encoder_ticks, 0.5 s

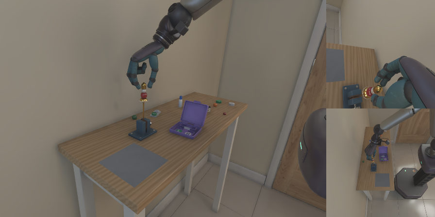R joints 21 34 23 92 28 38 -76, 591 69 183, 0 -1 -100, 59 81 -1, 23, tips 15 28 125, 24 65 126, 6 66 125, -10 41 66, -21 39 59. Torso joints 716. Base. Camera 189 494 322, 56 -75 -35, -79 -61 5
2281,2433,2314,3095,2364,2484,1180,23,15,28,125,24,65,126,6,66,125,-10,41,66,-21,39,59,716,0,0,2048

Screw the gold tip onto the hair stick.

2247,2671,2419,2715,2127,3053,724,22,15,27,125,24,65,126,6,66,125,-10,41,66,-22,40,59,716,0,0,2048
